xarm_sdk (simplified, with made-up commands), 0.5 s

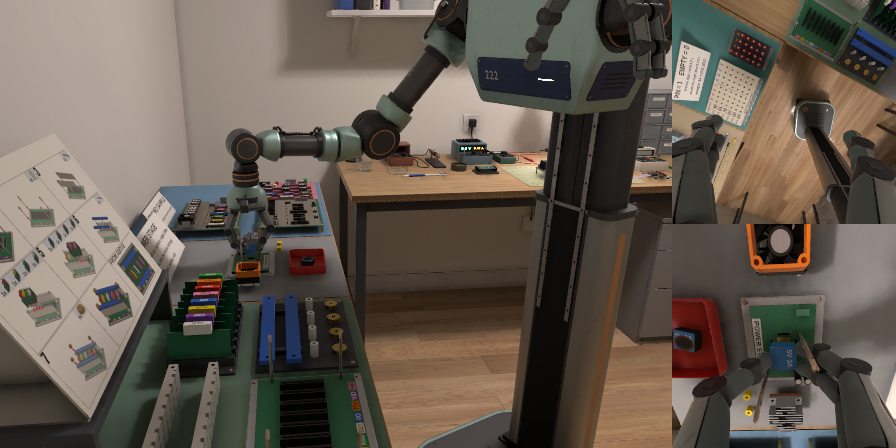R 549 -376 54, -1 0 -100, 93 -37 -1, 24, tips 0 -21 145, 12 20 146, -12 20 146. L 411 362 495, 0 0 -100, 0 -100 0, 126, tips 0 75 145, 12 -74 147, -12 -74 147. Base. Camera 948 782 526, -45 -83 -33, -88 48 0
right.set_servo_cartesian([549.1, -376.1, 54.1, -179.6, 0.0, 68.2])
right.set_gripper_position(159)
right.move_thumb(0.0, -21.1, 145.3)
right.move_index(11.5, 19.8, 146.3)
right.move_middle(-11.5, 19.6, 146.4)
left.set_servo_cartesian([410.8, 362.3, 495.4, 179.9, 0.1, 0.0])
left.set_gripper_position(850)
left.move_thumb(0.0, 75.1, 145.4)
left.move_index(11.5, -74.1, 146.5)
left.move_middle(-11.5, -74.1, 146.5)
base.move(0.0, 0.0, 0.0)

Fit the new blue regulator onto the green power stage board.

right.set_servo_cartesian([549.3, -376.6, 41.1, -180.0, 0.1, 68.3])
right.set_gripper_position(58)
right.move_thumb(0.0, -12.8, 142.7)
right.move_index(11.5, 13.2, 144.5)
right.move_middle(-11.5, 12.9, 144.5)
left.set_servo_cartesian([411.0, 362.2, 495.3, 180.0, 0.1, 0.0])
base.move(0.0, -0.1, 0.0)
